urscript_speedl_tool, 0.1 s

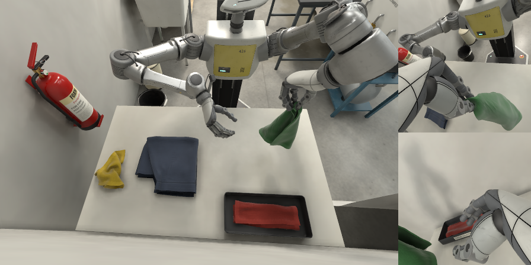R 107 648 388, 86 42 -29, -32 0 -95, 49, tips 13 18 134, 25 83 136, 6 84 135, -11 84 132. L 282 483 367, 12 98 -14, 65 -18 -73, 0, tips 16 -38 135, 25 -54 136, 7 -54 137, -12 -51 131. Base. Camera 919, -4 87 49, 100 4 0

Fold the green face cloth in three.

speedl(in_tool([0.000, 0.000, 0.000, 0.00, 0.00, 0.00]), a=5) # right
rq_move(135) # right
set_thumb([0.000, 0.000, 0.000]) # right
set_index([0.000, 0.000, 0.000]) # right
set_middle([0.000, 0.000, 0.000]) # right
set_ring([0.000, 0.000, 0.000]) # right
speedl(in_tool([0.003, -0.001, -0.001, 0.00, 0.00, 0.00]), a=5) # left
rq_move(255) # left
set_thumb([0.000, 0.000, 0.000]) # left
set_index([0.000, 0.000, 0.000]) # left
set_middle([0.000, 0.000, 0.000]) # left
set_ring([0.000, 0.000, 0.000]) # left
set_base([0.000, 0.000, 0.00])
